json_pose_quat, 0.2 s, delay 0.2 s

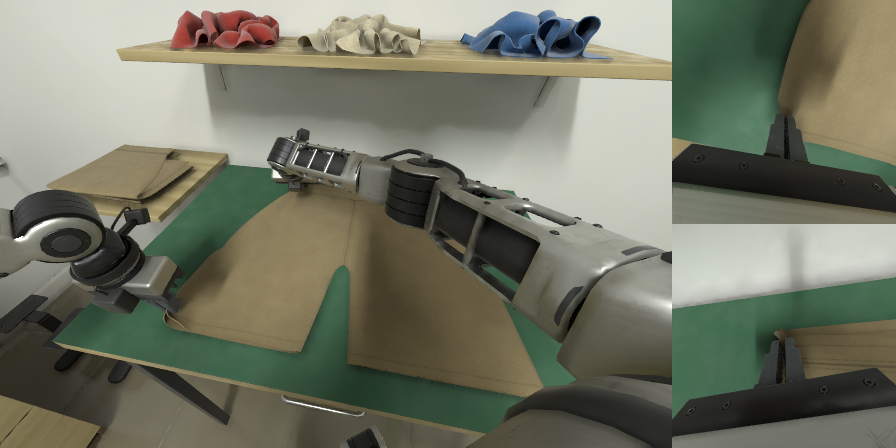R 721 -170 826, 62 -28 -74, -42 -91 0, 6. L 429 148 833, 11 -9 -99, -46 -89 3, 3. Base. Head -22 42. Camera 118 -31 1217, 69 -28 -67, -37 -93 0
{"right": {"position": [0.721, -0.170, 0.826], "rotation": [0.077, 0.910, -0.199, 0.355], "gripper": 0.006}, "left": {"position": [0.429, 0.148, 0.833], "rotation": [0.031, 0.970, -0.233, 0.063], "gripper": 0.003}, "base": [0.000, 0.000, 0.000], "head": [-0.382, 0.733]}

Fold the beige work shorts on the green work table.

{"right": {"position": [0.713, -0.181, 0.851], "rotation": [0.069, 0.903, -0.206, 0.371], "gripper": 0.008}, "left": {"position": [0.419, 0.129, 0.882], "rotation": [0.031, 0.969, -0.237, 0.063], "gripper": 0.004}}
